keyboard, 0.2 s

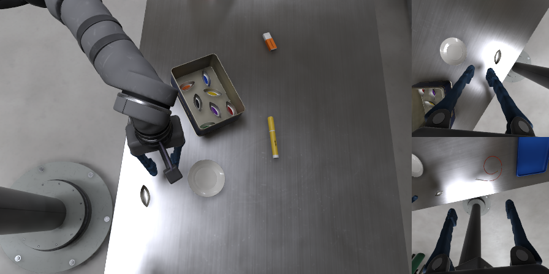R -93 509 -169, 0 100 0, -12 0 -99, 124. L -3 647 121, 11 97 -22, -97 6 -25, 31. Camera 755, 14 95 28, 99 -15 0

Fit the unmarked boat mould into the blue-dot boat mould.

L> a18 f16 s30 e1 j1
